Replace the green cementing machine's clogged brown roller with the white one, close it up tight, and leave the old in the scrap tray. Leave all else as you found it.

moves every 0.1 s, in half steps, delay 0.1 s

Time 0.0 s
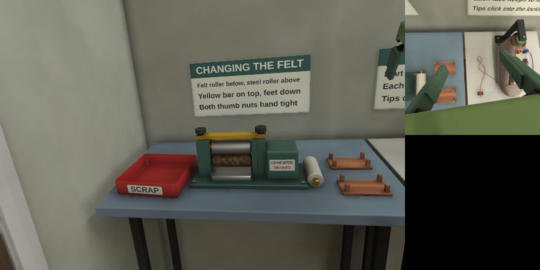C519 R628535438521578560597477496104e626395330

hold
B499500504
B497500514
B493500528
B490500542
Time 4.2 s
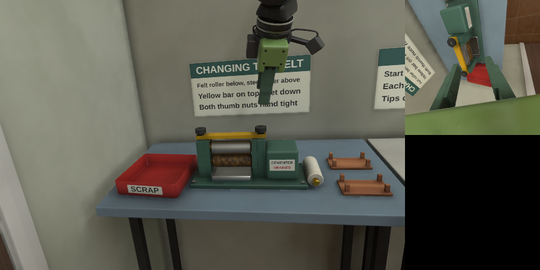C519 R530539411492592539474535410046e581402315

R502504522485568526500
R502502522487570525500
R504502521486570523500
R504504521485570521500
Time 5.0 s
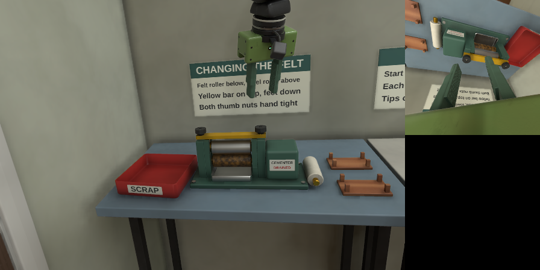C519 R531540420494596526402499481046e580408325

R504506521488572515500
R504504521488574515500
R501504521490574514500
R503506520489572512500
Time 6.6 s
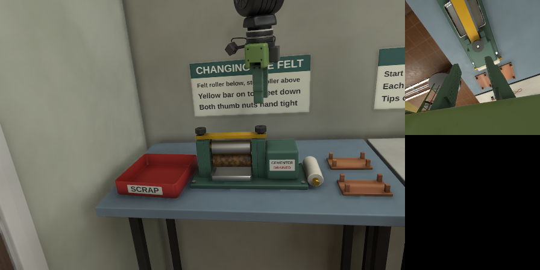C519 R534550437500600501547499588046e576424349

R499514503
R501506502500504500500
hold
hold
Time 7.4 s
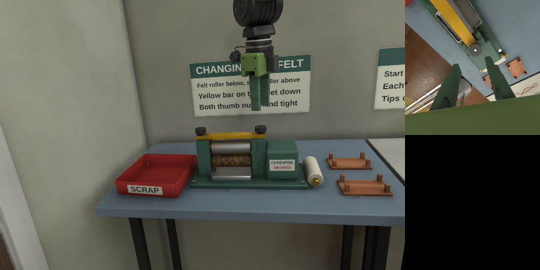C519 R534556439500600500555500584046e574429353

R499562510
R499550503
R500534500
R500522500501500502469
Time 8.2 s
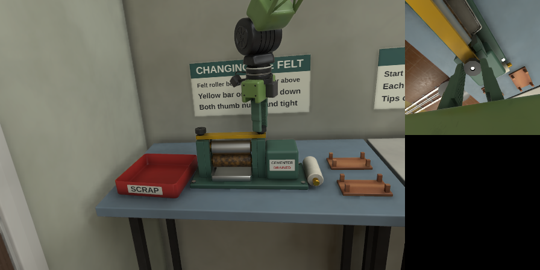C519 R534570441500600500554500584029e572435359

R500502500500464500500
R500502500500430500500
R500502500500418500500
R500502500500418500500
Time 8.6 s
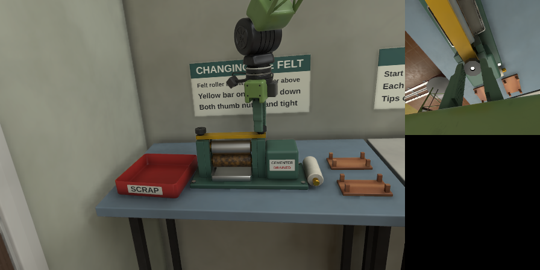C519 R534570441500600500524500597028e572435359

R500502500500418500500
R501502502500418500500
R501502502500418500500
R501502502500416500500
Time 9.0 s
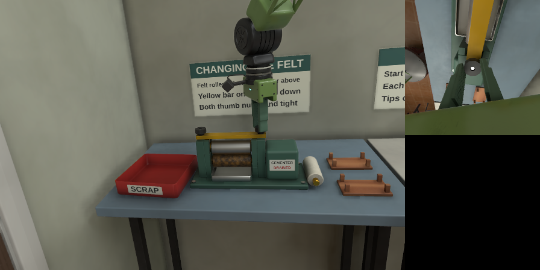C519 R534570441500600500463500593028e572435359

R501502502500416500500
R499502503500418500500
R499502503502418499500
R500502504500418500500
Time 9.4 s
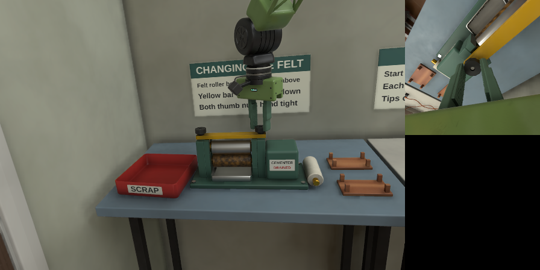C519 R534570440500600500416500554028e572435359

R500502504500418500500
R500502504502416499500
R498502504503416501500
R498502504501418502500
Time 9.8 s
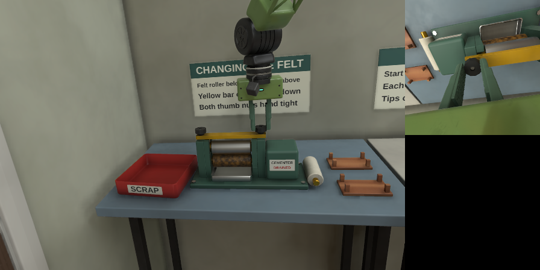C519 R534570440500600500400500494028e572435359

R498502504501418502500
R498502504501418502500
R498502504501418502500
R498502504501416502500
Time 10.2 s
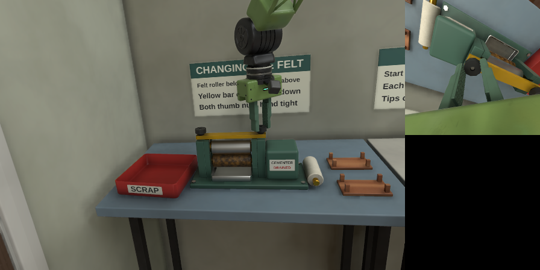C519 R534570440500600500422500437028e572435359

R498502504501416502500
R497502502501418502500
R497502502501418502500
R497502502500418500500
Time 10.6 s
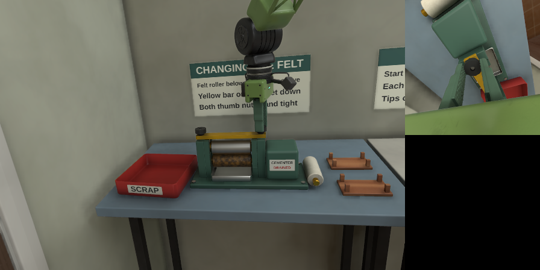C519 R534570441500600500474500403028e572435359

R497502502500418500500
R497502502501416502500
R497502502501416502500
R496502500500418500500
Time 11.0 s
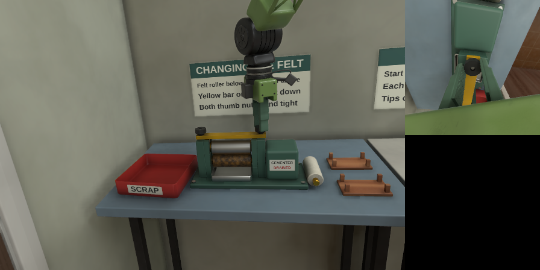C519 R534570441500600500536500407028e572435359

R496502500500418500500
R496502500500416500500
R497502499500416500500
R497502499500418500500
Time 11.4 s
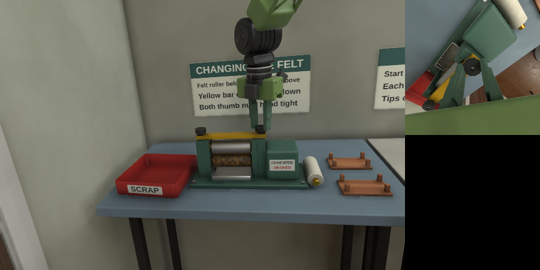C519 R534570441500600500584500445028e572435359

R497502499500418500500
R497502499500418500500
R497502499500422500514
R499502498500452500500
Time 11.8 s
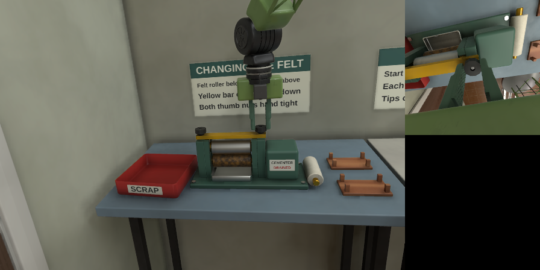C519 R534570441500600500600500504028e572435359

R499502498500484500500
hold
hold
hold
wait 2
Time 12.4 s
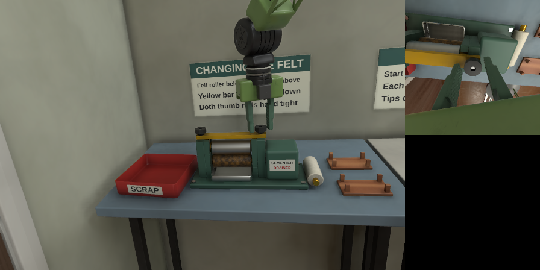C519 R534570441500600500598500517042e572435359

R501500502
hold
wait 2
R500500500500532500500
R500502500500566500500
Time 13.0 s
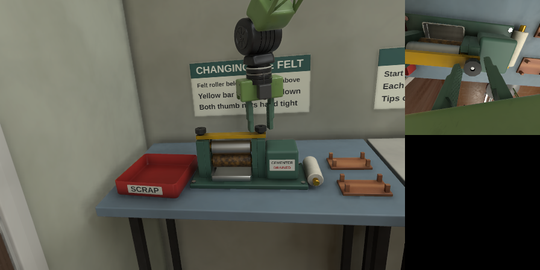C519 R534570441500600500599500514042e572435359

R500502500500580500500
R500502500500580500500
R500502500500580500500
R500502500500580500500
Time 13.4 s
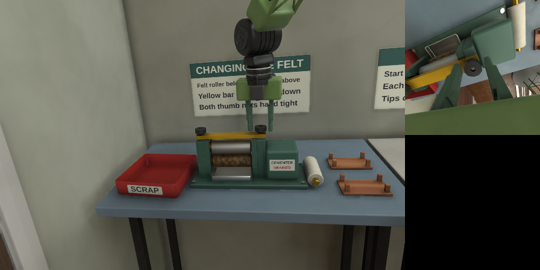C519 R534570441500600500590500456042e572435359

R500502500500578500500
R500500500500578500500
R500500500500580500500
R500500500500580500500
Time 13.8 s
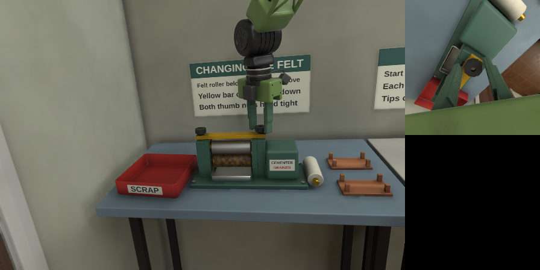C519 R534571441500600500549500413042e572435359

R500502500500580500500
R500502500500580500500
R500500500501580502500
R500498500501578502500
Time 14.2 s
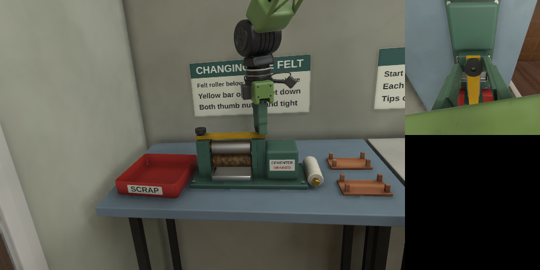C519 R534571441500600500491500400042e572435359

R500500500500578500500
R500500500500580500500
R500500500500580500500
R500500500498580501500
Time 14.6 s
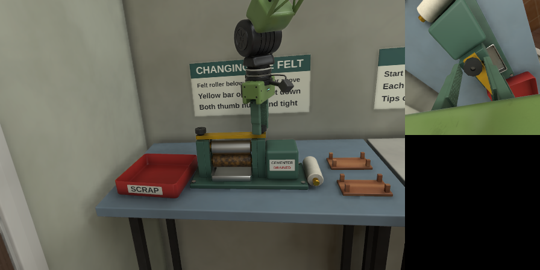C519 R534571441500600501436501423042e572435359

R500502500498580501500
R500500500500580500500
R500498500500578500500
R500500500500578500500
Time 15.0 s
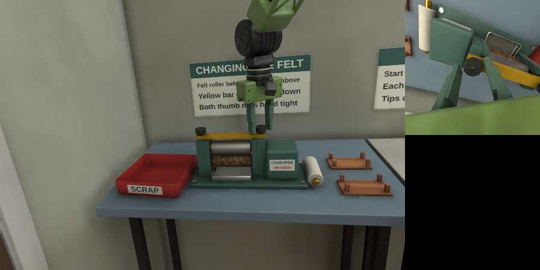C519 R534571441500600500404500474042e572435359

R500500500500580500500
R500500500500580500500
R500500500500580500500
R500500500500580500500
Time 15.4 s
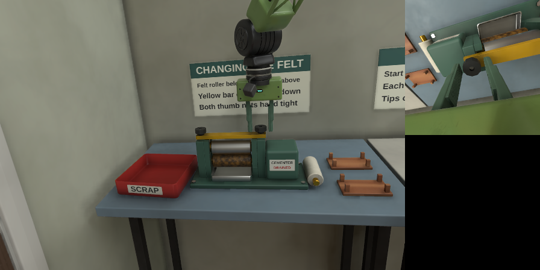C519 R534571441500600500406500533042e572435359

R500500500500578500500
R500500500500578500500
R500500500500580500500
R500500500500580500500
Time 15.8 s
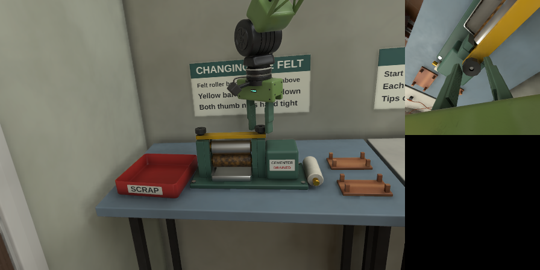C519 R534571441500600500441500581042e572435359

R500500500500580500500
R500500500500580500500
R500500500500580500500
R500500500500578500500
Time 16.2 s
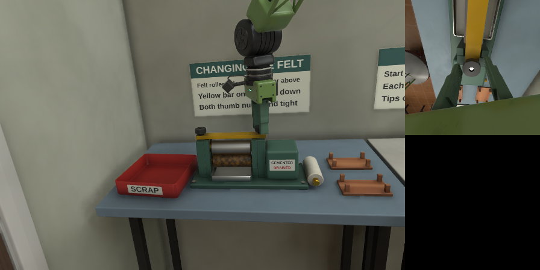C519 R534571441500600500498500600042e572435359

R500500500500578500500
R500500500500580500500
R500500500500580500500
R500500500500570500477
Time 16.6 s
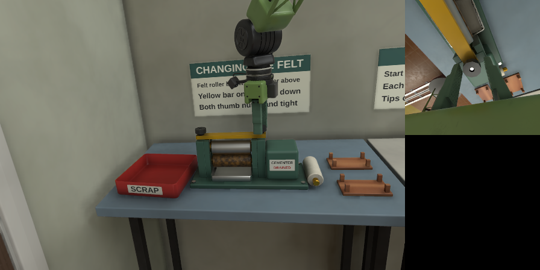C519 R534571441500600500555500583042e572435359

R500500500500544500500
R500500500500520500500
hold
hold
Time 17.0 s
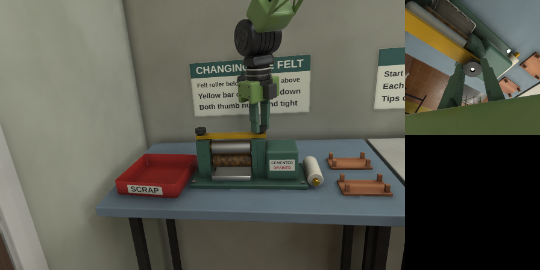C519 R534571441500600500577500564030e572435359

hold
hold
R501500502500466500500
R501500502500432500500
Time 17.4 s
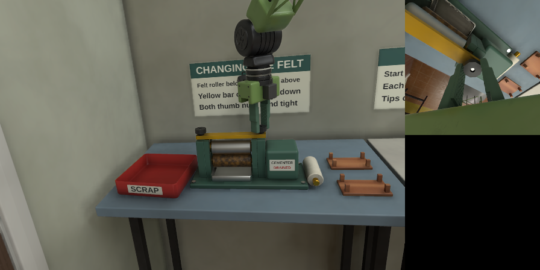C519 R534571441500600500575500567030e572435359

R501500502500420500500
R501500502500418500500
R501500502500418500500
R501500502500418500500
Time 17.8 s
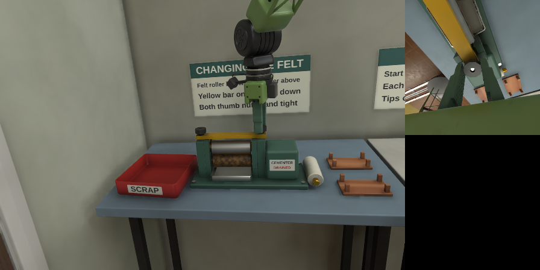C519 R534571441500600500525500597030e572435359

R501500502500418500500
R502500503500418500500
R502500503500418500500
R502500503500418500500
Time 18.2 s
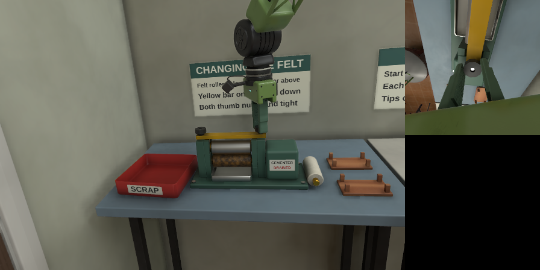C519 R534571441500600500465500594030e572435359

R502500503500418500500
R502500503500418500500
R500500504500418500500
R499500503500418500500
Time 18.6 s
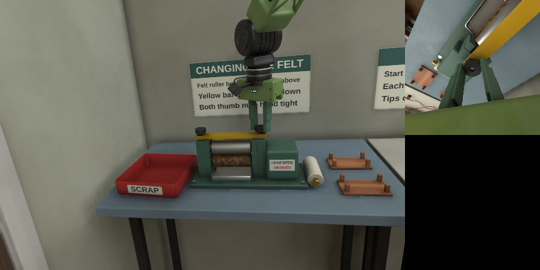C519 R534571441500600500418500557028e572435359

R499500503500418500500
R499500503500418500500
R501498502500418500500
R501498502500418500500
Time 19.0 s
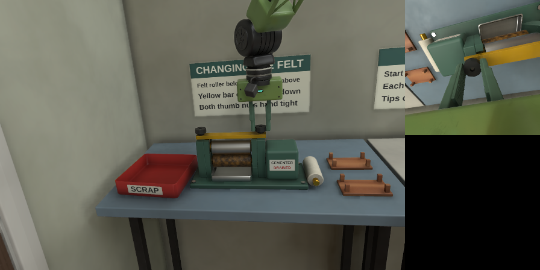C519 R534571441500600500400500500028e572435359

R501498502500418500500
R501498502500418500500
R501498502500418500500
R501498502500416500500
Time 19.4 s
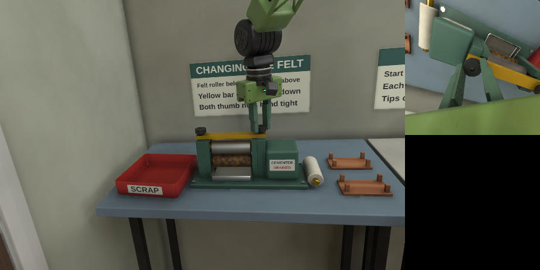C519 R534571441500600500418500443028e572435359

R501498502500416500500
R501498502500418500500
R501498502500418500500
R501498502500418500500
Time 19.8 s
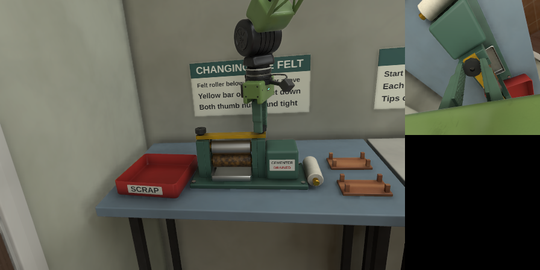C519 R534571441500600500466500406028e572435359

R501500502500418500500
R501500502500418500500
R501500502500418500500
R502500503500418500500
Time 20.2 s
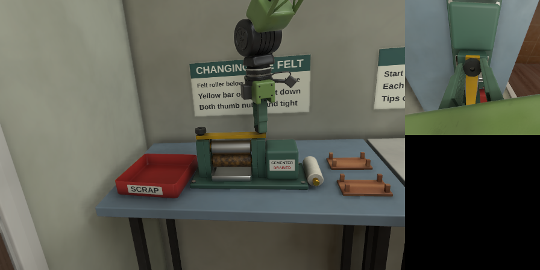C519 R534571441500600500526500403028e572435359

R502498503500418500500
R502498503500418500500
R499498503500418500500
R499498503500418500500
